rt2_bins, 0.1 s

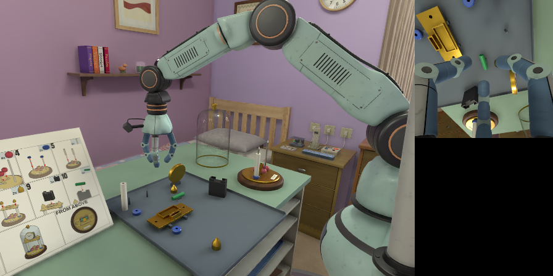R 560 237 1006, 0 -1 -100, 70 -71 0, 39, tips 0 -27 146, 24 14 147, -24 14 146. Base. Camera -67 681 1298, 66 -70 -27, -72 -69 3

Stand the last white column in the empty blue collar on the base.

0 135 144 125 128 128 137 186 128 128 128 128 128 128 128 128 128 128 128 128
